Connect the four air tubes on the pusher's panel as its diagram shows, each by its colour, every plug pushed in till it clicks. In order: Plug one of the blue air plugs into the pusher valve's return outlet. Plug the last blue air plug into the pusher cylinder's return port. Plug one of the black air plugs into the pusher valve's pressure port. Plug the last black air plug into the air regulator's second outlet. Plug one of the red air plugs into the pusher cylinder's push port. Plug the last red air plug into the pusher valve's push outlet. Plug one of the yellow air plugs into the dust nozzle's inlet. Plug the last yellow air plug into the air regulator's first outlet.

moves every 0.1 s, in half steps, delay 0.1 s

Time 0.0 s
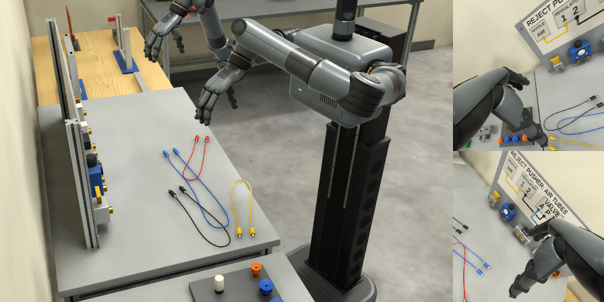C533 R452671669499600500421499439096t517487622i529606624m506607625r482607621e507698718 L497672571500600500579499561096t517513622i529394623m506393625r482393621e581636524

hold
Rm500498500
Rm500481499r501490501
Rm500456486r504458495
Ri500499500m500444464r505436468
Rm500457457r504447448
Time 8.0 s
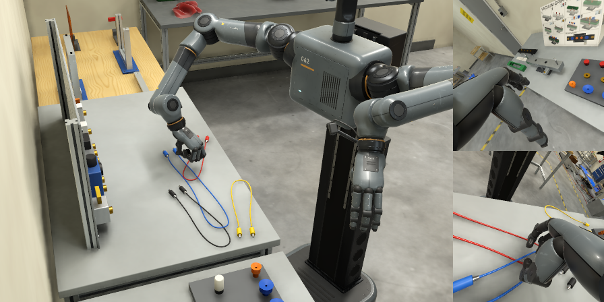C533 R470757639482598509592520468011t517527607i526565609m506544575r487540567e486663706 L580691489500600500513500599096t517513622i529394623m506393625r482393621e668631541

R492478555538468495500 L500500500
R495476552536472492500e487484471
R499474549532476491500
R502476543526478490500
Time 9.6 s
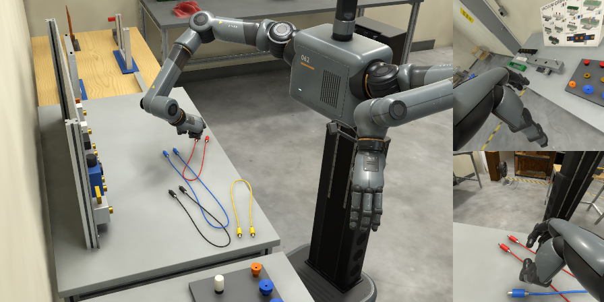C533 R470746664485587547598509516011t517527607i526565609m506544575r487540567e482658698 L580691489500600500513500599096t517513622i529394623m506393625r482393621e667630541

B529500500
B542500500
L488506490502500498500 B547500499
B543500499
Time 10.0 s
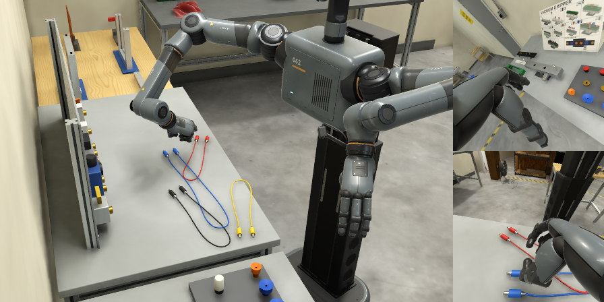C533 R460746655484587547598509516011t517527607i526565609m506544575r487540567e474658691 L569691481500600500513500599096t517513622i529394623m506393625r482393621e659630534

B532500499
B515500500
hold
hold
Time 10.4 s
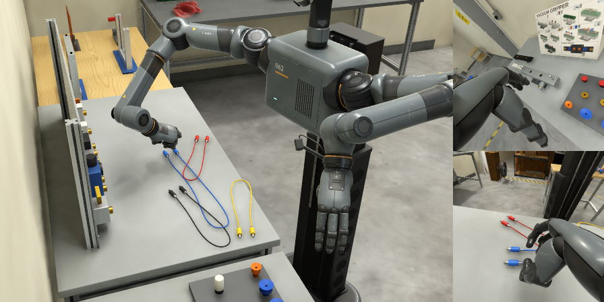C533 R449747648486587548598508516011t517527607i526565609m506544575r487540567e463658683 L558692472501600501513499599096t517513622i529394623m506393625r482393621e647630525

L507496505
hold
hold
hold
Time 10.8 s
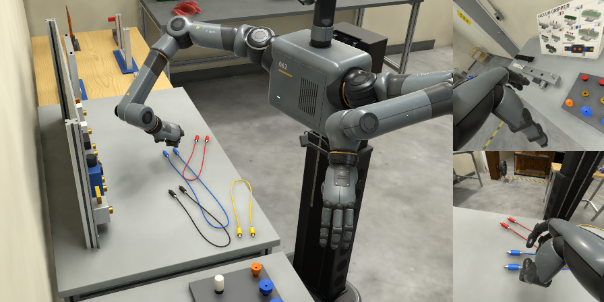C533 R451746649485587547598509516011t517527607i526565609m506544575r487540567e463658683 L560691474500600501513499599096t517513622i529394623m506393625r482393621e648630526

hold
hold
hold
R504526499
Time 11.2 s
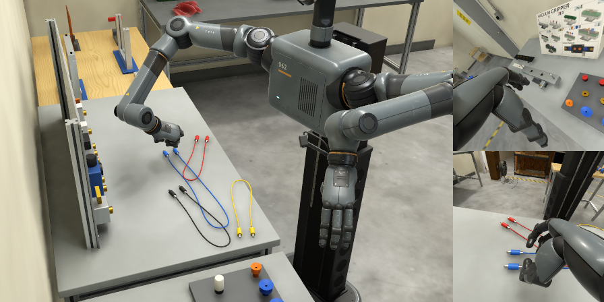C533 R451746649485587547598509516011t517527607i526565609m506544575r487540567e463658683 L560691474500600501513499599096t517513622i529394623m506393625r482393621e648630526

R508550499500498500500
R512552502
R512540502
R508524501
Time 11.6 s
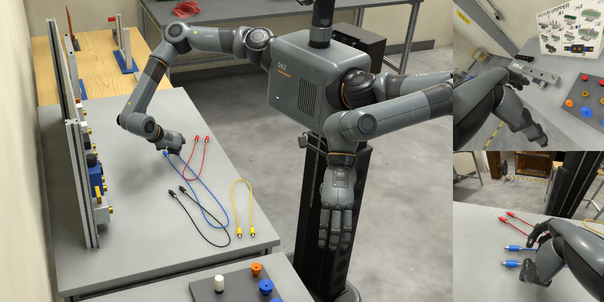C533 R452755649484587547598509517011t517527607i526565609m506544575r487540567e462662681 L560691474500600501513499599096t517513622i529394623m506393625r482393621e648630526

hold
hold
hold
R486514512501498494500
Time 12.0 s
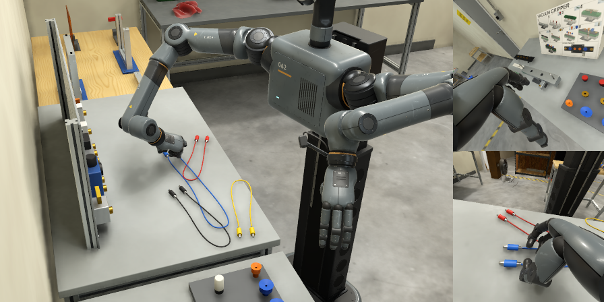C533 R453757649484587547598509517011t517527607i526565609m506544575r487540567e462664681 L560691474500600501513499599096t517513622i529394623m506393625r482393621e648630526

R475528526504496489500
R477532526506498489500
R483532517503500492500
R490526508503500496500
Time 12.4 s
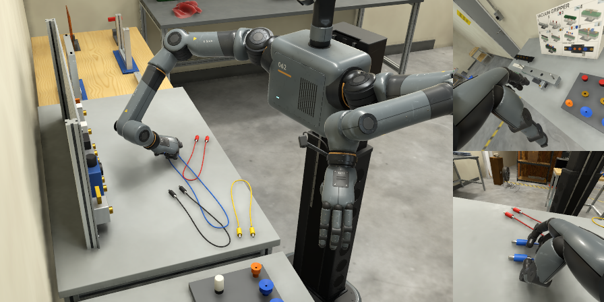C533 R449763653490586549598501518011t517527607i526565609m506544575r487540567e462668678 L560691474500600501513499599096t517513622i529394623m506393625r482393621e648630526

R497520504
R500510502500498500500
hold
hold
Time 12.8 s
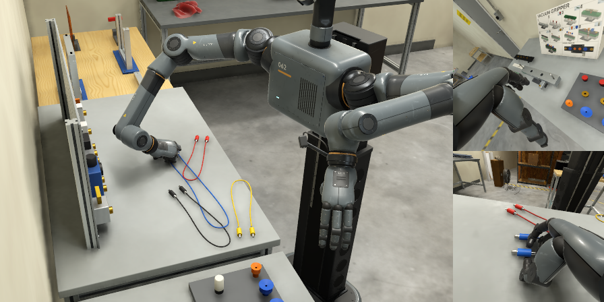C533 R448766654491586550598500519011t517527607i526565609m506544575r487540567e462671676 L560691474500600501513499599096t517513622i529394623m506393625r482393621e648630526

hold
R500500500
Rt500504501i500496500
R500502500i500495500
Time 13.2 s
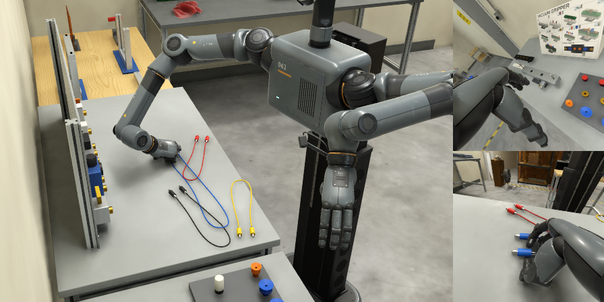C533 R448766654491586550598500519011t517527607i526565609m506544575r487540567e462671676 L560691474500600501513499599096t517513622i529394623m506393625r482393621e648630526

R500504500t500504500i500495500
Rt500503500i500495500
Ri500495500
Ri500499500
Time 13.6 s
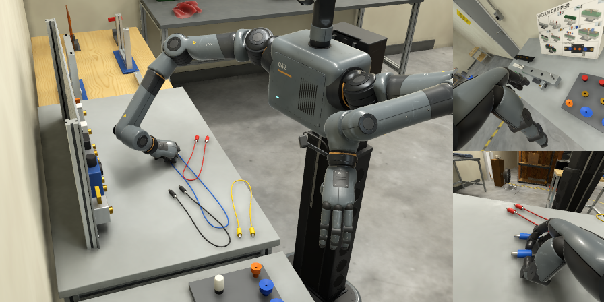C533 R448767654491586550598500519003t518531608i525559609m506544575r487540567e462671676 L560691474500600501513499599096t517513622i529394623m506393625r482393621e648630526

Rt500502499i500495498m500500499r500500499
R500498500t501509496i499490494m500500497r500500497
R500494500t502514493i499485491
R500486500t501512494i499488493m500500497r500500497
